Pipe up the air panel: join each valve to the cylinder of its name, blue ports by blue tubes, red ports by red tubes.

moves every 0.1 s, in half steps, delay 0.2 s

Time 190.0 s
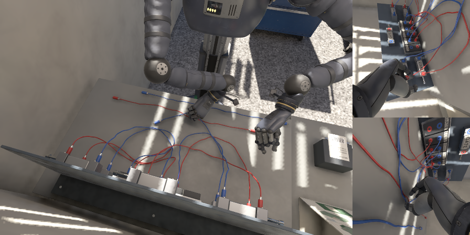C561 R515706369445580523461500408011t515528624i515565625m507544574r490541565l479540559e481631370 L576661309519565426597500524011t515471624i516435625m507457574r490460566l478460559e663616381

R481424500501494504500e504416453
R463434501502484508500e487428466
R439470500502476512500e466462485
R420504500502470514500e446494502
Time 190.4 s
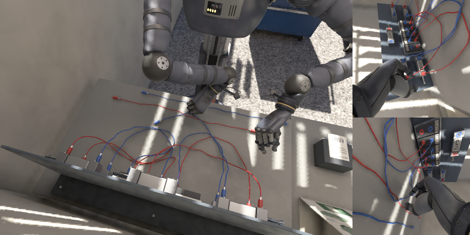C561 R511692369442579520467500406011t515528624i515565625m507544574r490540566l478540559e481616361 L577661309518565426597500524011t515471624i516435625m507457574r490460566l478460559e663616381

R414520500502468514500e438506509
R414522500500468515500e444502509
R418522500500468515500e445500511
R425518501502468512500e438504517
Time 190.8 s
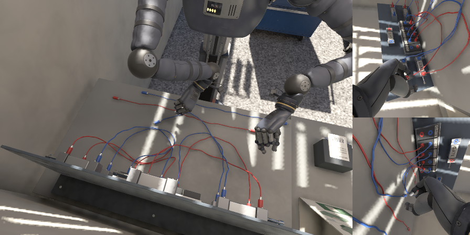C561 R496694368432573508486499401011t515528624i515565625m507544574r490540566l478540559e472615361 L576661309519565426597500524011t515471624i516435625m507457574r490460566l478460559e663616381

R432518503501472510500e434510525
R442518502501478510500e439514527
R458522501500486508500e456518526
R477526499499492504500e470522524
